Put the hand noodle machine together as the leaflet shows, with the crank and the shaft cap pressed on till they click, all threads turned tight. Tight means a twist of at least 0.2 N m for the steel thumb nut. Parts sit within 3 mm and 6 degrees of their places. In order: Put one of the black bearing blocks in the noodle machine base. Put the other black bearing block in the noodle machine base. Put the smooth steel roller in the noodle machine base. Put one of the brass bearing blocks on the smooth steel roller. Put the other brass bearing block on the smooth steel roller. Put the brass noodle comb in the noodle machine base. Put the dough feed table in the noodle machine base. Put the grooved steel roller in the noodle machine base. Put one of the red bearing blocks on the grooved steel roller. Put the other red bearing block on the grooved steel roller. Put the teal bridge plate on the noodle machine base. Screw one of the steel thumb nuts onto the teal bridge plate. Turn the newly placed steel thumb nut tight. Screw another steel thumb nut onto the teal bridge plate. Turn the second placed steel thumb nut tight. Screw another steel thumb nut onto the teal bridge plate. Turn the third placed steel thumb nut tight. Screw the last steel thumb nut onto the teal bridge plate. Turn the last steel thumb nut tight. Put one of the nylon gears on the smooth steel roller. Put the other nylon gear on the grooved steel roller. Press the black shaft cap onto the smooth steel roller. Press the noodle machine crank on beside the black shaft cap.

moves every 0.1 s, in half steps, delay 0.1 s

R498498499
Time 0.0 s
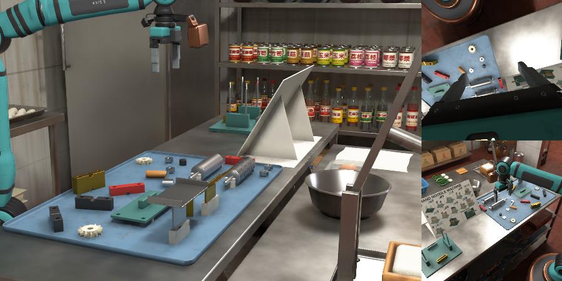C515 R468561683500600500544500590110

B499503500
B498512500
B495525500
B492537500
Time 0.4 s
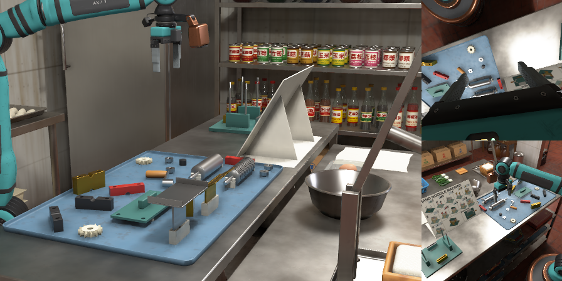C515 R469561686500600500544500590110

R497498505 B490547500
B489554500
B488559500
B488563500
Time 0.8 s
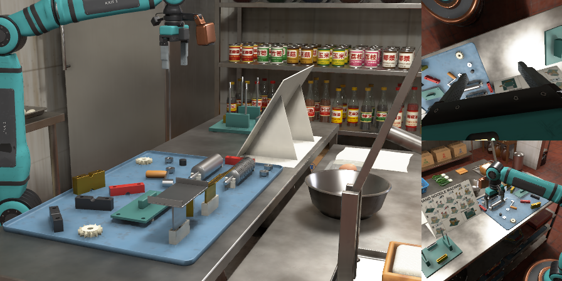C515 R474561707500600500544500590110

B488563500
B488561500
B489556501
B490548501
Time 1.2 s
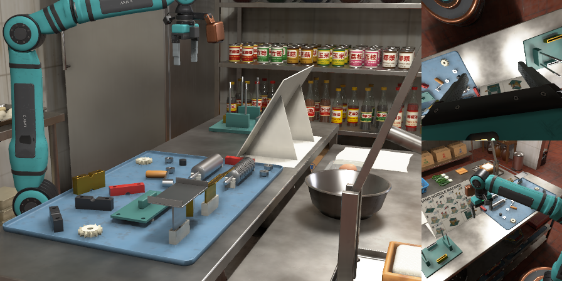C515 R482561734500600500544500590110

B492538500
B494528500
B497516500
hold
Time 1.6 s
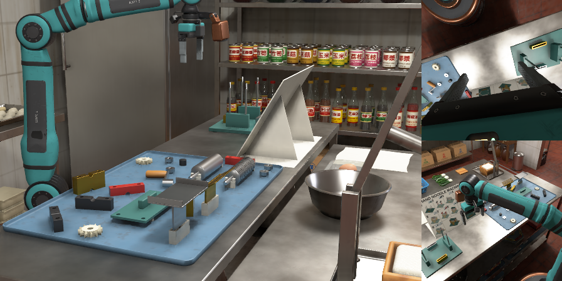C515 R485561749500600500544500590110

hold
hold
hold
hold
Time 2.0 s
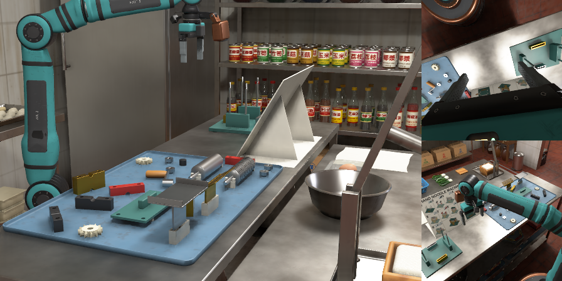C515 R486561749500600500544500590110

hold
hold
R490502479498504499500
R484508453497510501500
R473518416496516500500
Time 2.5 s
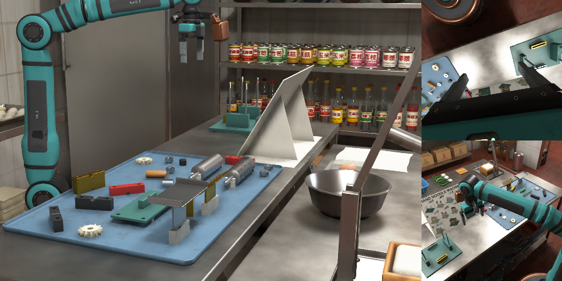C515 R485562748500600499545501589110

R465526385493522501500
R460532360491528500500
R456534346488530501500
R452536340487532500500
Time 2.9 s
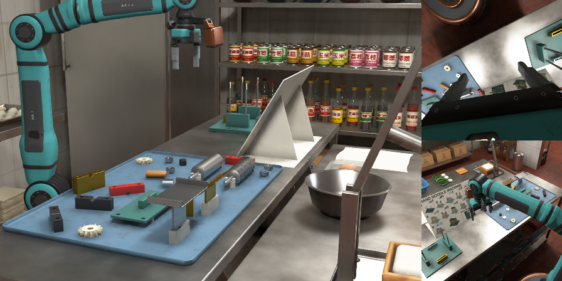C515 R480566730499600496556503583110

R451538337487532500500
R451538337486532497500
R450538336486532497500
R451536337486532497500
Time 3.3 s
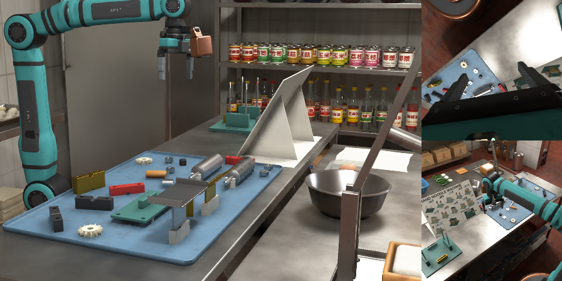C515 R473573704498600490570508571110

R451538337486532497500
R451538337486532497500
R451538337486530497497
R451536337486530497500
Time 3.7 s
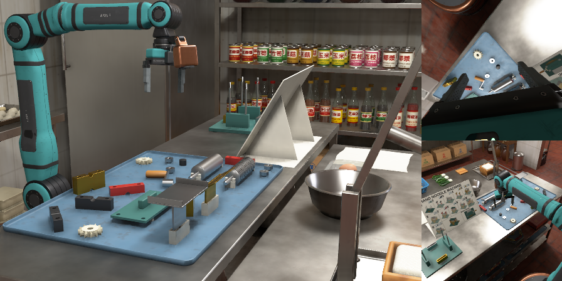C515 R466579678498599484582511557110

R451538337486532497500
R451538337486532497500
R451538337485532494500
R451536337485530494500
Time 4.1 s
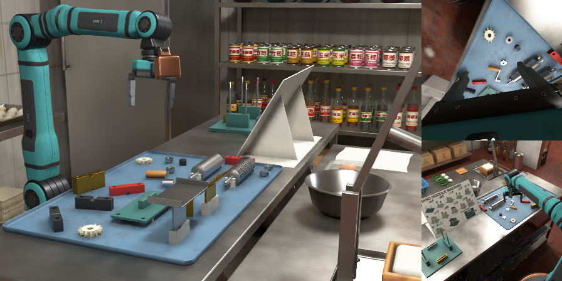C515 R458585652496598479590512541107

R452536336485530494500
R453536338485530494500
R453536338486532493500
R451536337486532493500
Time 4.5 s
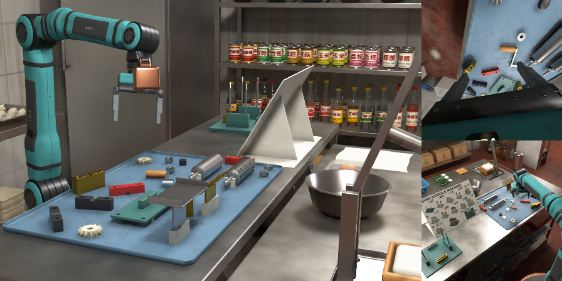C515 R451592625495596473596511524107

R451538337484530492500
R453538338484530492500
R453538338484530492497
R453536338485530490500
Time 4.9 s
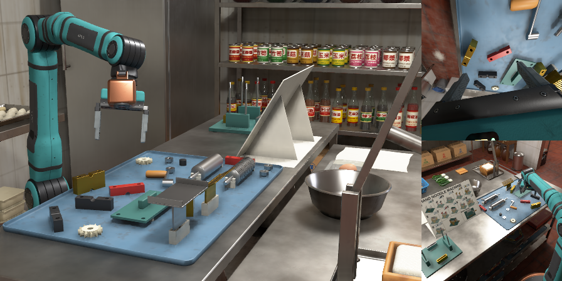C515 R444598599495594467600508506106

R455538339485530490500
R457542352487528491500
R463550371488524492500
R474554412489516494500
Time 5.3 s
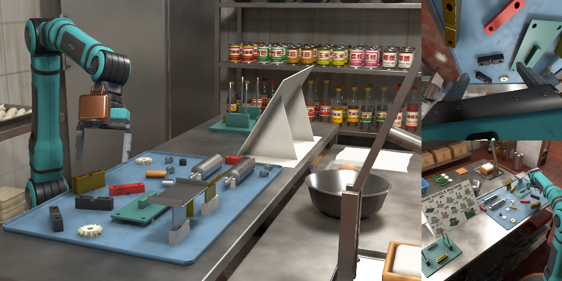C515 R437605574494592461599502489104

R485554451
R494538481
R498520495
hold
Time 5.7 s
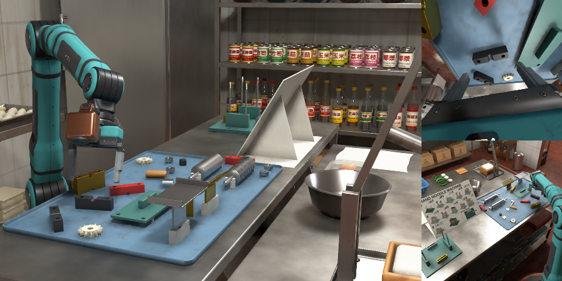C515 R434613565493591459599500484104

hold
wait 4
R498494504
hold
hold
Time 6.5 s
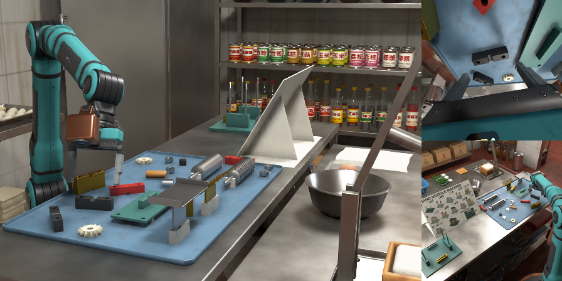C515 R434614565493591458599500484104

R500496504
hold
hold
hold
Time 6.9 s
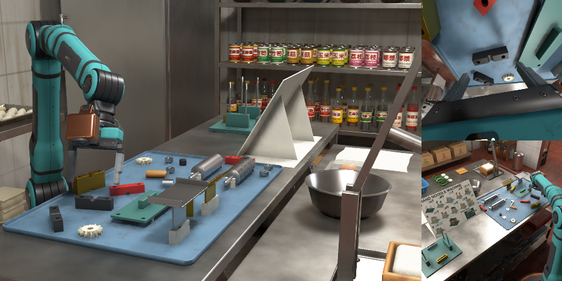C515 R434614565493591458599500484104

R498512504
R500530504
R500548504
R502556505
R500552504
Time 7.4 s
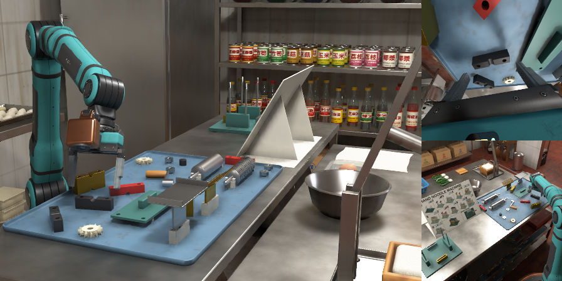C515 R434618565493591458599500484104

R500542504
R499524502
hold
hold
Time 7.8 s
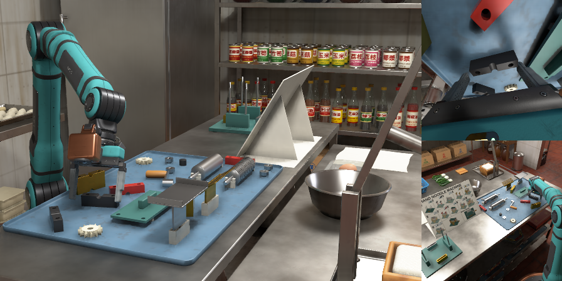C515 R434626566493591458599500484104

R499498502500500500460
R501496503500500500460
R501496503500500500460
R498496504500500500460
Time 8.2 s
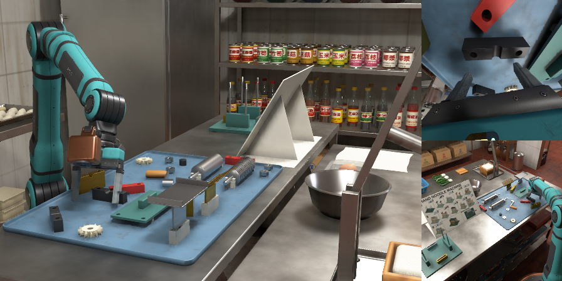C515 R434626566493591458599500484081

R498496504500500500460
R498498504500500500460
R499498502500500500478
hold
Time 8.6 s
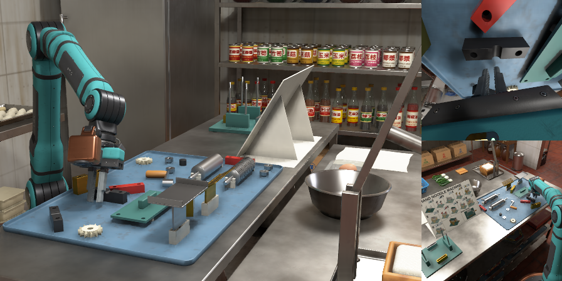C515 R434626566493591458599500484001

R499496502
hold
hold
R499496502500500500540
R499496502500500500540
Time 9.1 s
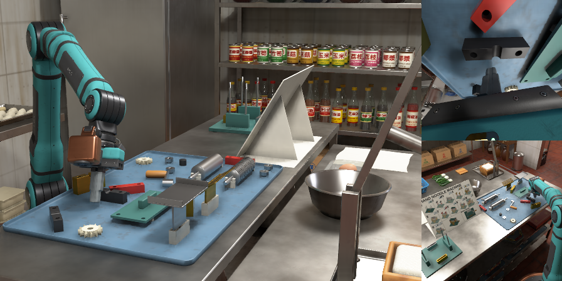C515 R434626566493591459599500484000

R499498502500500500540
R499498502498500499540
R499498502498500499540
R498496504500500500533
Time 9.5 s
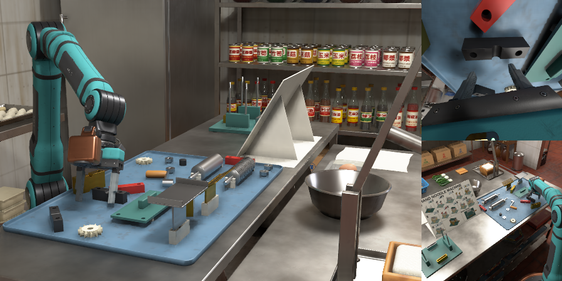C515 R434626566493591458599500484081

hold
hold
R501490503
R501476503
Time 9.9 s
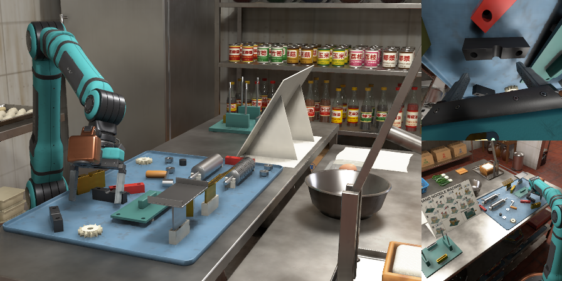C515 R434626566493591459599500484104

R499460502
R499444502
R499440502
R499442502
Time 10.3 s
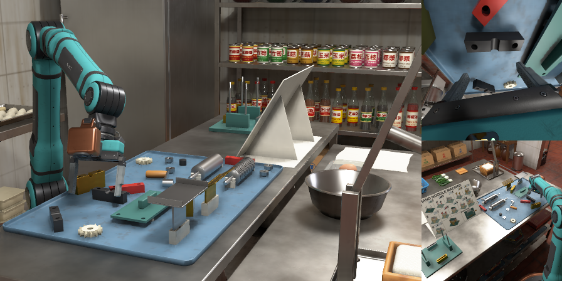C515 R434620566493591459599500484104

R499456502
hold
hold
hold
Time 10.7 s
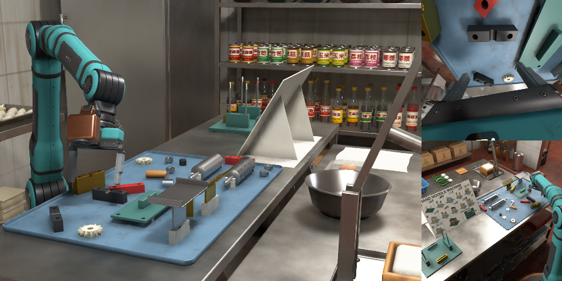C515 R434614566493591459599500484104

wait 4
R508486520500510500500
R517476540500520500500
R530468568498532499500
R536472582498540499500
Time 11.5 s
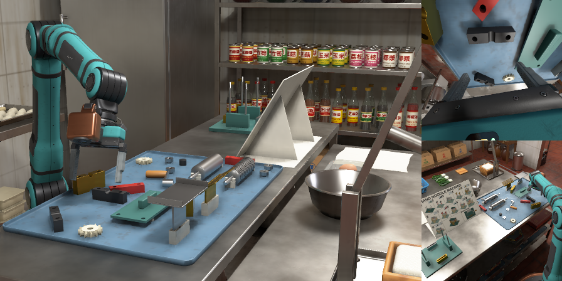C515 R435613568491591459598500480104

R530496568500532500500
R518522543500520500500
R508528520
hold
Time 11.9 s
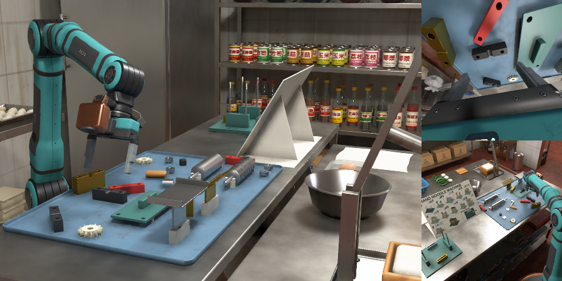C515 R440611578485591460593500463104

R500504504
hold
hold
R500514504
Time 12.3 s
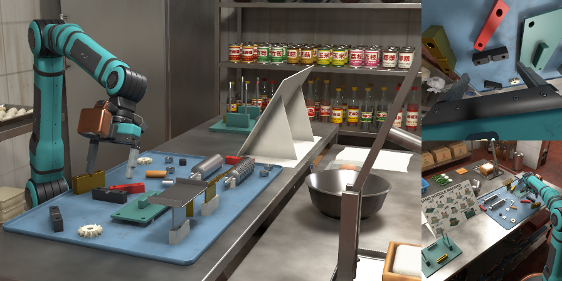C515 R441614579484591461592500461104

R501530507
R503550508
R503556508
R501552507
